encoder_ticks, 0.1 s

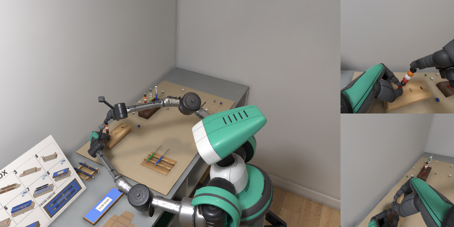R joints 141 8 -118 58 80 -86 137, 744 -112 174, 59 10 -80, 17 -99 0, 2, tips 16 33 124, 16 56 125, 7 45 63, -10 43 56, -22 41 51. L joints 100 7 -65 41 104 -44 28, 752 -101 76, -15 -84 -52, -98 18 0, 0, tips 15 -36 124, 16 -55 126, 7 -45 63, -10 -43 56, -22 -41 51. Torso joints 123. Base. Camera 10 905 1092, 29 -76 -58, -93 -36 1
3656,2135,701,2711,2963,1066,3602,2,16,33,124,16,56,125,7,45,63,-10,43,56,-22,41,51,3184,2127,1312,2516,3236,1543,2368,0,15,-36,124,16,-55,126,7,-45,63,-10,-43,56,-22,-41,51,123,0,0,2048

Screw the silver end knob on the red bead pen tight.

3655,2134,702,2708,2963,1067,3598,0,17,39,123,17,50,124,7,44,66,-10,42,58,-21,41,53,3184,2125,1312,2514,3236,1543,2367,0,16,-48,120,18,-42,121,7,-45,63,-10,-42,56,-21,-41,51,123,0,0,2048
